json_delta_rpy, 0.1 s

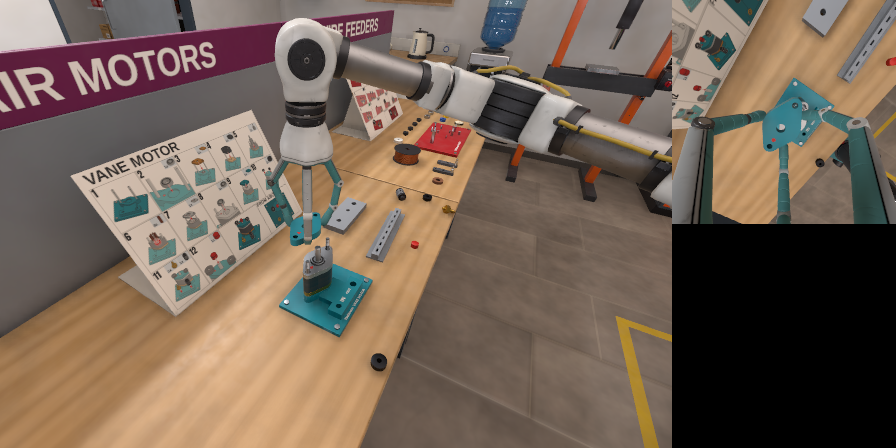R 663 -184 1011, 1 0 -100, -100 3 -1, 57, tips 0 -37 199, 31 16 199, -29 16 199. Base. Camera 442 228 1377, 29 -74 -61, -92 -39 4

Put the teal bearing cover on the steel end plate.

{"arm": {"position": {"x": -2.6, "y": 0.5, "z": -5.6}, "rotation": {"roll": 0.1, "pitch": 0.0, "yaw": -0.4}, "grip": 0.24}}
